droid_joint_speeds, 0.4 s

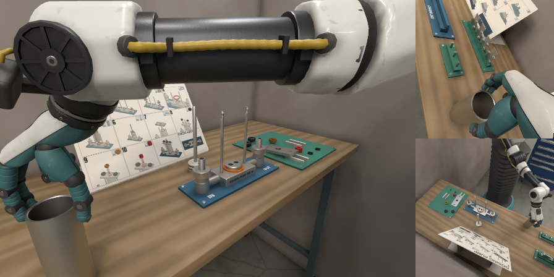R joints 56 -13 33 -16 -54 15, 704 -95 954, -2 0 -100, 100 -2 -2, 67, tips 15 6 124, 24 88 126, 6 88 125, -10 40 66, -21 39 59. Torso joints 443. Base. Camera 476 112 1133, 11 -94 -33, -99 -11 -1

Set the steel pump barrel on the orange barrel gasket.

[0.00, 0.00, 0.01, 0.00, 0.00, 0.00, 0.62, 0.002, 0.036, -0.006, -0.002, -0.016, -0.003, 0.000, -0.015, -0.004, 0.000, 0.000, -0.004, 0.000, 0.000, 0.000, 0.000, 0.000, 0.000, 0.000]
